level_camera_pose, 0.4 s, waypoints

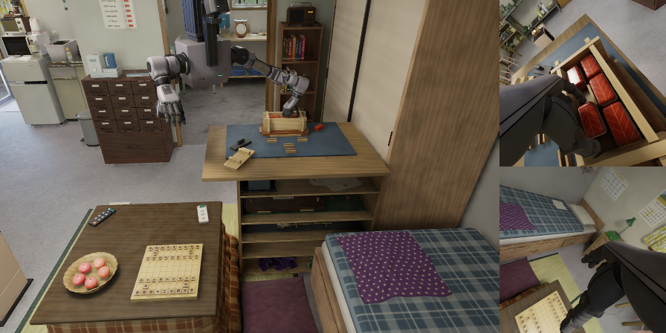R -314 523 1247, 0 100 0, 54 0 -84, 96, tips 15 -12 123, 26 105 124, 5 106 125, -16 106 122, -40 102 103. L 260 800 1899, 25 97 1, 95 -25 17, 47, tips 15 -4 124, 24 -88 126, 5 -44 74, -11 -40 66, -27 -37 59. Base. Camera 914, 0 52 85, 100 1 0
R421631562500600500554500416096t500500500i500500500m500500500r500500500l500500500 L565700725525597501595475517047t500500500i500500500m500500500r500500500l500500500 B500500500

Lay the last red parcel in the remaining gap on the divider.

L565700725528596501595473517042t500495500i499504500
